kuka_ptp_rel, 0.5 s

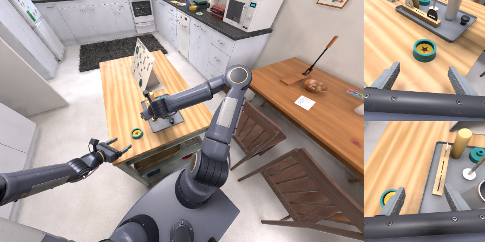R joints 52 42 75 125 71 -54 77, 504 -191 140, 68 4 -73, 7 -100 1, 72. L joints -2 41 -2 119 100 34 17, 468 15 69, 36 -77 -53, -91 -42 0, 90. Torso joints 455. Base. Camera 29 -48 680, 46 -38 -81, -64 -77 0

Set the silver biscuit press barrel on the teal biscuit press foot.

R: PTP_REL {A1 16.97, A2 -5.93, A3 10.43, A4 -11.43, A5 28.12, A6 -2.80, A7 -29.13}
L: PTP_REL {A1 0.26, A2 10.06, A3 2.09, A4 -4.76, A5 10.12, A6 6.05, A7 -10.88}
